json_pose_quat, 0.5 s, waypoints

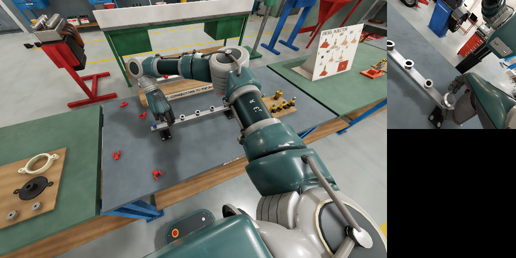R 525 -64 110, 0 -2 -100, -98 -20 0, 45, tips 15 17 125, 23 76 126, 6 77 125, -10 40 66, -21 39 60. Base. Camera 123 -30 551, 55 -22 -80, -37 -93 0
{"arm": {"position": [0.525, -0.064, 0.110], "rotation": [0.007, 0.774, -0.633, 0.006], "gripper": 0.045, "thumb": [0.015, 0.017, 0.125], "index": [0.023, 0.076, 0.126], "middle": [0.006, 0.077, 0.125], "ring": [-0.010, 0.040, 0.066], "little": [-0.021, 0.039, 0.060]}, "base": [0.000, 0.000, 0.000]}

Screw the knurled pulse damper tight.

{"arm": {"rotation": [0.007, 0.766, -0.643, 0.004], "gripper": 0.026, "thumb": [0.015, 0.025, 0.125], "index": [0.023, 0.065, 0.126], "middle": [0.007, 0.067, 0.125], "ring": [-0.010, 0.041, 0.066]}, "base": [-0.001, -0.001, 0.000]}
